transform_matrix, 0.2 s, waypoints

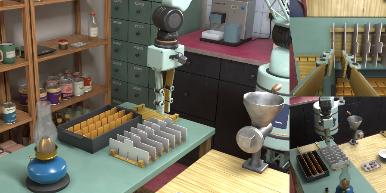R 662 -248 124, 0 0 -100, 99 -11 0, 20. Camera 1943 627 747, -75 -56 -35, -61 79 3
matrix: 0.113 0.994 0.001 0.662 0.994 -0.113 -0.004 -0.248 -0.004 0.002 -1.000 0.124; gripper: 0.020

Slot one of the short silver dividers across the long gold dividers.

matrix: -0.001 1.000 -0.006 0.651 1.000 0.001 0.006 -0.235 0.006 -0.006 -1.000 0.109
